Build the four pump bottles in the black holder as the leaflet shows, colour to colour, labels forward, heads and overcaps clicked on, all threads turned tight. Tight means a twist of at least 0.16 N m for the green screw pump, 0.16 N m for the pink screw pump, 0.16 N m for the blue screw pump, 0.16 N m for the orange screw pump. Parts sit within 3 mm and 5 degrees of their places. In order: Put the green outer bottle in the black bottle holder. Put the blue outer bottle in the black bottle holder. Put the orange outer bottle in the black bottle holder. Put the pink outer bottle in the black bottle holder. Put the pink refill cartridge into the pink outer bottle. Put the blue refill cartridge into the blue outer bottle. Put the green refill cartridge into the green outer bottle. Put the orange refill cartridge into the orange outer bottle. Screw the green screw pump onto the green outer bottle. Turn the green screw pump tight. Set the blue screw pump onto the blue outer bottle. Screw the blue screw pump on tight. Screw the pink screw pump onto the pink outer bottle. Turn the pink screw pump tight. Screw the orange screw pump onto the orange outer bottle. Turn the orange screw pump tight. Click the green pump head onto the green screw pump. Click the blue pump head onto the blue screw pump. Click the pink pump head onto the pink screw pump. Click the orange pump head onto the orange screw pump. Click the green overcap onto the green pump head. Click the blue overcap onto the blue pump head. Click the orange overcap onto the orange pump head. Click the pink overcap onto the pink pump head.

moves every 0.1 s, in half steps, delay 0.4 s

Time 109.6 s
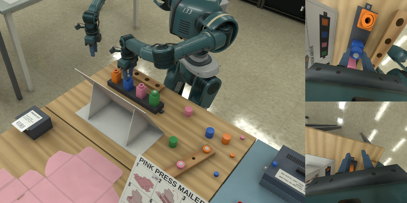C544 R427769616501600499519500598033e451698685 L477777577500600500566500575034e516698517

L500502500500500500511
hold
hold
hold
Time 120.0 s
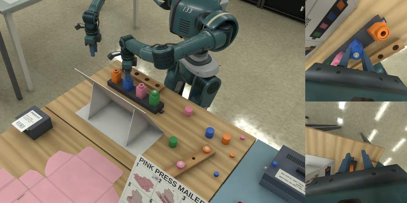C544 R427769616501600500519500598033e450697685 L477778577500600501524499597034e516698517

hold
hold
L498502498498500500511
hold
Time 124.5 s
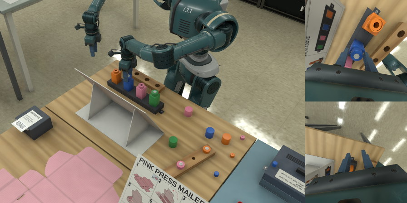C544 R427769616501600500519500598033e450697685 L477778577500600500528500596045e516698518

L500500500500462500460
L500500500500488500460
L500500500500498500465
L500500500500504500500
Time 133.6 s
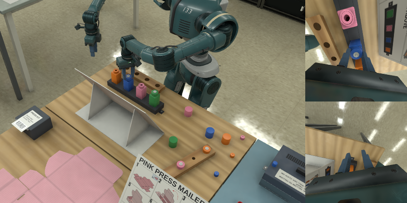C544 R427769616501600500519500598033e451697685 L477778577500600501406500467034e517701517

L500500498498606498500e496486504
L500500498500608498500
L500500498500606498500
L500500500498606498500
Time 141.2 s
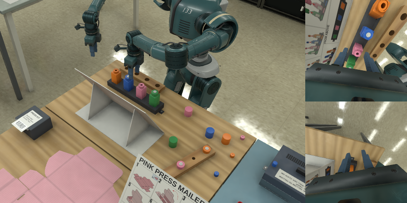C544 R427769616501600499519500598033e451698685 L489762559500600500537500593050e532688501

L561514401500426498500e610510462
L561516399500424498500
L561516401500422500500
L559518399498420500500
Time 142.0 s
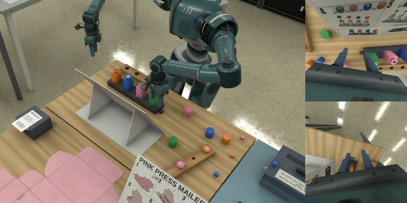C544 R427769616501600499519500598033e451698685 L514766518500600501439499579050e575690484

L549526397500428498500
L545528396498430500500
L541530396498436500500
L537534396498440500500e508500502
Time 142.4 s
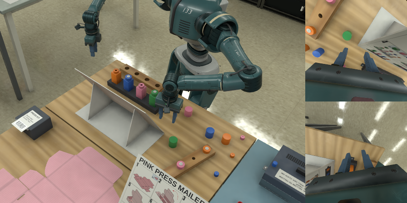C544 R427769616501600499519500598033e451698685 L527772493500600501403500525050e599696486

L531538398498446500500e492498496
L522540413498454500500e482500491
L513538437500460500500e474504493
L504528464498472500500
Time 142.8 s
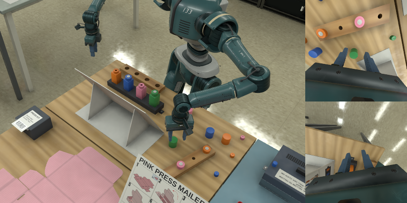C544 R427769616501600499519500598033e451698685 L536777473500600501402500481050e605698487

L501514486498486500500
hold
hold
hold
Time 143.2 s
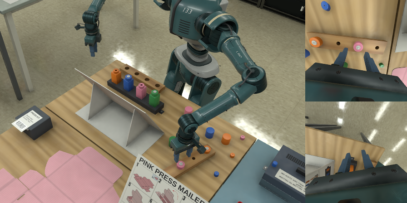C544 R427769616501600500519500598033e451697685 L540786456500600500415501447050e600698486

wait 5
L500500502
hold
hold
hold
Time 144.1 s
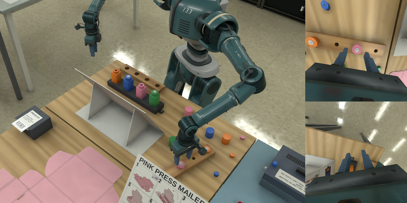C544 R427769616501600500519500598033e451697685 L540787455500600500416500446050e600698486

L496512500
L492524500
L494536500
L498540500
L500530500
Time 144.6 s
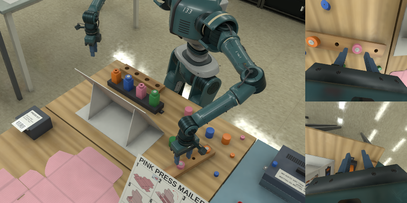C544 R427769616501600500519500598033e451697685 L540787456500600500416500446050e599698486

L500518502
hold
hold
hold
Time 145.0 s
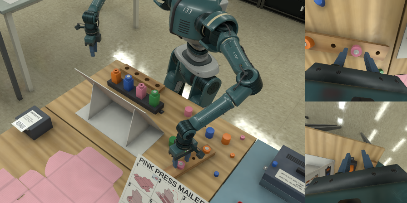C544 R427769616501600500519500598033e451697685 L539795456500600500416500446050e595700485

L500500498500500500460
L500500498500500500460
L500500500500500500460
hold
hold
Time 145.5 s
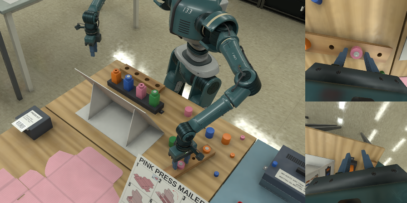C544 R427769616501600500519500598033e451697685 L539796456500600500416500446050e595700485

L500500500500500500460
L500500500500500500462
hold
hold
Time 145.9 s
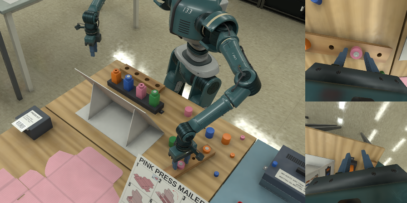C544 R427769616501600500519500598033e451697685 L539796456500600500416500446047e595700485

hold
L500476502500498500500
L500450508500494500500
L498440534500480500500
L495442564500466500500
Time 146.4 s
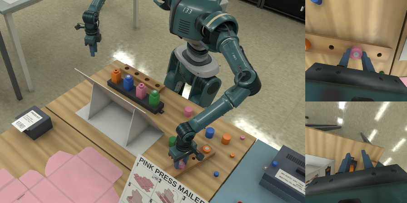C544 R427769616501600500519500598033e451697685 L539796456500600500416500446034e595700485

L488452585500456500500
L483462595500448500500
L475470599500440500500
L469474600500436500500
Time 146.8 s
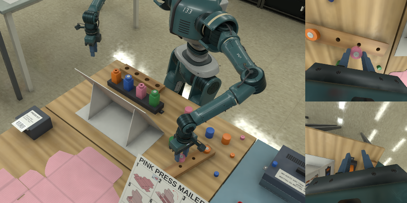C544 R427769616501600500519500598033e451697685 L539786461500600500422500437034e600699486

Re498500500 L465478600502432500500e472490491
Re498500500 L463480600502428500500e457486488
L459484598500424500500e447488487
L457484598500422500500e431490487
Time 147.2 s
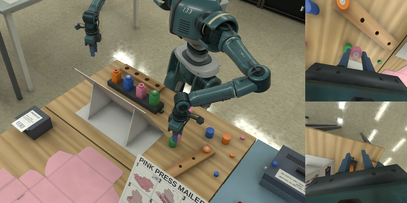C544 R427769616501600500519500598033e451697685 L533777484500600499459499409034e604698487

L455484596500422502500e421486490
L453486594500422502500
R500500500 L451488597500420502500
L451490597500422500500
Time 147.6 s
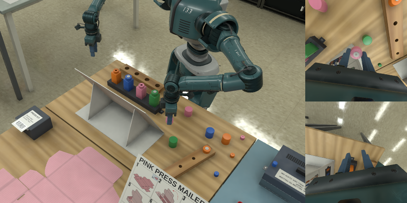C544 R427769616501600500519500598033e451698685 L526773504500600500506500400034e597696485

L449490595500424502500
L447492595500426502500e389494524
L449494595500430502500
L449494597500434502500
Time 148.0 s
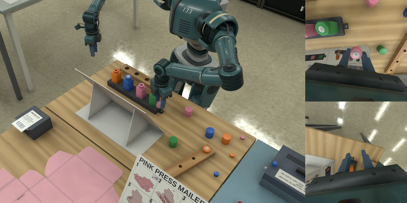C544 R427769616501600500519500598033e451698685 L516770525500600500560500420034e577693484

L451498595502442502500
L452502588502446502500e409506555
L465508568500454502500
L476510547500462502500
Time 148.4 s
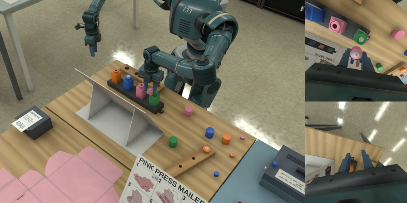C544 R427769616501600500519500598033e451698685 L503769548500600499594499467034e547693491

L489508523502478502500
hold
L500502500500500500500
hold
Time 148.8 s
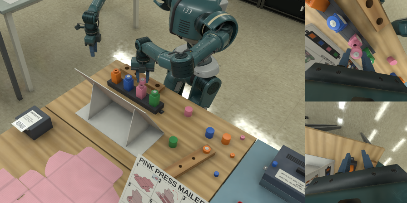C544 R427769616501600500519500598033e451698685 L496770562500600499600500498034e534694499

L500500500
hold
hold
hold
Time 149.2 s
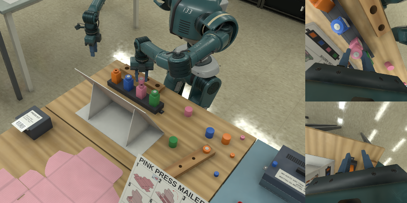C544 R427769616501600500519500598033e451698685 L495770564500600500600500504034e531695501

L502504496
L502510494
L502514494
L500518498
L500520500
L500518500
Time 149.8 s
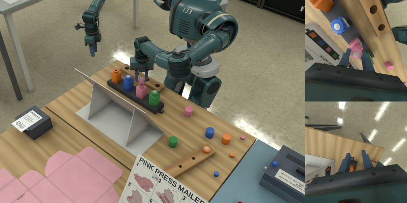C544 R427769616501600499519500598033e451698685 L495771564500600500600500504034e531696501

L500514500
L500512500
hold
hold
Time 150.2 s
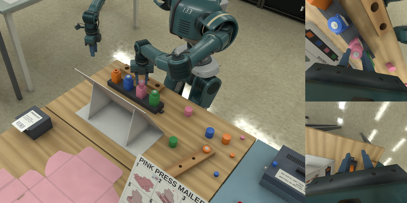C544 R427769616501600500519500598033e451698685 L495774563500600500600500504034e531698501

L498502500500532500500
L498502502500566498500
L498502502500590498500
L498500504500604498500e492488504
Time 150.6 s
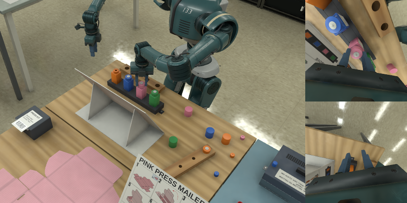C544 R427769616501600500519500598033e451698685 L495777563500600500600500504034e531699501

L500500504500608498500
L500500502500610498500e496486502
L500500502500610498500
L500500502500610498500
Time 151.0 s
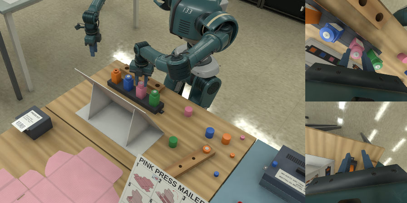C544 R427769616501600500519500598033e451698685 L495777563500600500589500454034e530698502

L500500502500610498500e494488506
L500500500500610498500
L502500500500610498500
L502500500500610498500
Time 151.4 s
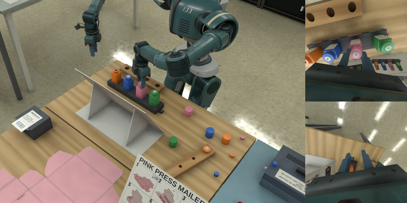C544 R427769616501600500519500598033e450697685 L494777564500600500536500407034e529696502

L502500500500612498500e498488502
L500500500500612498500
L500498500500610498500
L500498500500610498500e498490502
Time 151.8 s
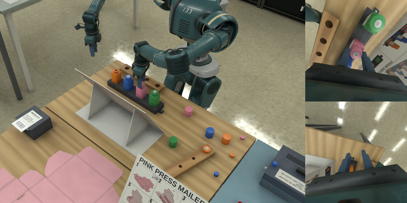C544 R427769616501600500519500598033e451698685 L495777564500600500456500410034e529694503

L500500500500610498500
L500500500500610500500
L500500500500610500500e498486504
L500498500500610498500
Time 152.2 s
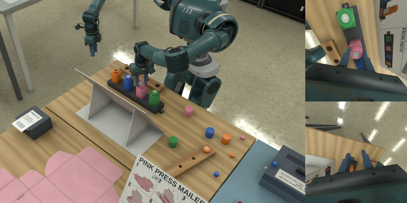C544 R427769616501600500519500598033e451698685 L495777564500600500404500472034e528692503

L500498500500610498500
L500498498500610500500
L500498498500610500500
L500498498500610498500e496490506
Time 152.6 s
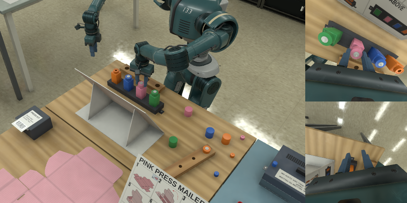C544 R427769616501600500519500598033e451698685 L495777564500600500414500552034e528690504

L498500500500610498500
L498500500500608498500
L500500500500598500500
L500500500500578500500
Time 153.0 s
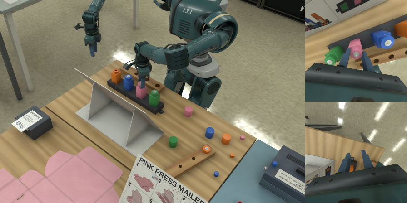C544 R427769616501600500519500598033e451698685 L495777564500600500480500598034e528689504

L500498500500546500500
hold
hold
L500500500
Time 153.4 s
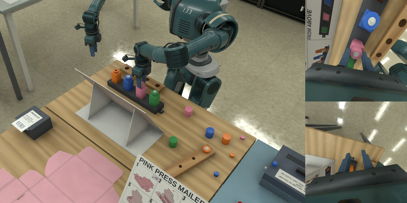C544 R427769616501600500519500598033e451698685 L495777563500600500556500583034e528688505

L500500500500500500511
hold
hold
hold
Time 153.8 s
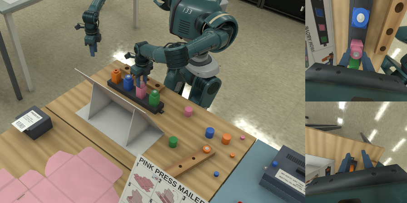C544 R427769616501600500519500598033e451698685 L495777563500600500571500570034e528688505

L500500500500496500500
L500500500500468500500e498494502
L500500500500436502500
L500500502500412502500
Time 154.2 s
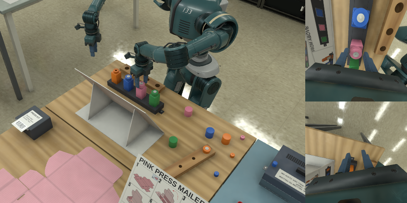C544 R427769616501600500519500598033e451698685 L495777563500600500571500570045e528688505

L502502502500398500500
L500500500500392502500
L500500500500390502500e502502498
L500500500500390502500
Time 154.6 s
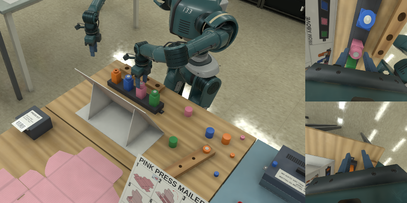C544 R427769616501600499519500598033e451698685 L495777563500600500552500585045e527687505

L498500500500390502500
L500500500500390502500
L500500500500390502500e500504500
L500500500500390502500
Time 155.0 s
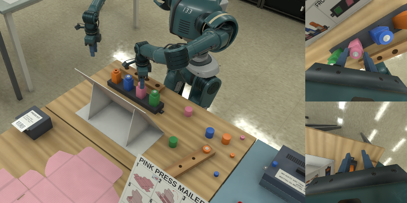C544 R427769616501600500519500598033e451698685 L495777564500600500476500597045e528689504

L500500500502390502500
L502500500502390502500
L500500500500388502500e500506500
L500500500500388500500
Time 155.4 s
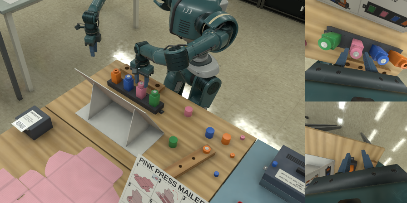C544 R427769616501600500519500598033e451698685 L495777564500600500408500538045e528690504

L500500500500390502500
L500500500500390502500
L500500500500390502500e500504500
L500500500500390502500
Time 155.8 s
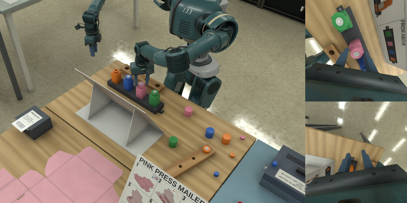C544 R427769616501600500519500598033e451698685 L495777564500600500405500467045e529692503

L500500500500392502500
L500500500500402500500
L500500500500420500460
L500500500500454502460
